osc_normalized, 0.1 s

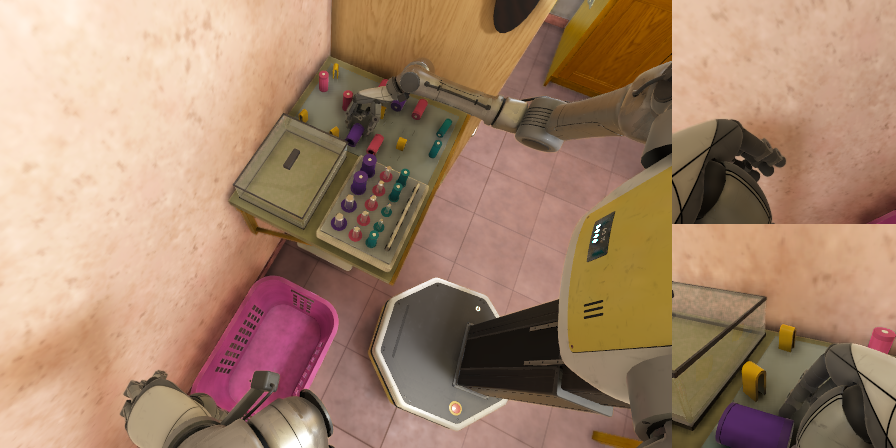R 577 -430 29, 6 49 -87, 99 -11 0, 24, tips 14 23 134, 17 78 135, 7 47 80, -11 43 71. L 579 344 380, 0 0 -100, -100 0 0, 104, tips 9 10 133, 25 -112 135, 6 -113 135, -11 -113 131. Base. Camera 426 245 950, 10 -36 -93, -93 -35 3

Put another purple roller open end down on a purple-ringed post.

[0.000, 0.000, 0.000, 0.000, 0.000, 0.000, 0.65, 0.000, 0.000, 0.000, 0.000, -0.007, 0.000, 0.000, 0.000, 0.000, 0.000, 0.000, 0.000, 0.000, 0.000, 0.000, 0.000, 0.000, 0.000, -1.00, 0.000, 0.000, 0.000, 0.000, 0.000, 0.000, 0.000, 0.000, 0.000, 0.000, 0.000, 0.000, 0.000, 0.000, 0.000]
